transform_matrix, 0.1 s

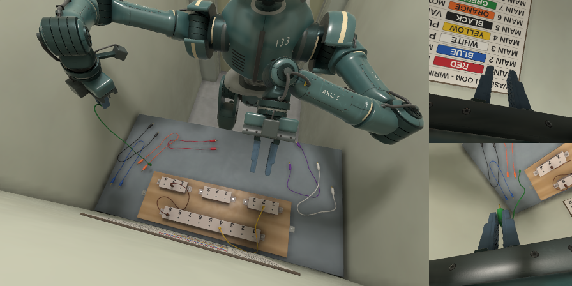R 423 -384 472, 1 -25 -97, 39 89 -23, 8. L 511 58 450, 82 0 -57, 0 100 1, 22. Base. Camera 676 18 906, -41 -16 -90, -24 97 -6
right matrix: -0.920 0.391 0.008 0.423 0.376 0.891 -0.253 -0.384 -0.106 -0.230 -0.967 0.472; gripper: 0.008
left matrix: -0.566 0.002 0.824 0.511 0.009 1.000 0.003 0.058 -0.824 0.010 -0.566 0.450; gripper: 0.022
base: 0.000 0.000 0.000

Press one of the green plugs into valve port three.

right matrix: -0.920 0.391 0.009 0.423 0.376 0.891 -0.253 -0.384 -0.107 -0.230 -0.967 0.472; gripper: 0.000
